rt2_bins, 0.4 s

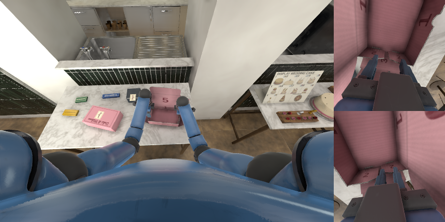R 535 -100 82, 24 -2 -97, 97 -8 24, 23. L 528 136 91, 0 0 -100, -100 8 0, 63. Base. Head 0 60. Camera 92 0 866, 50 0 -87, 0 -100 0

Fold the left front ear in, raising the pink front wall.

0 128 128 128 128 128 128 192 135 128 128 128 127 124 83 128 128 128 128 128
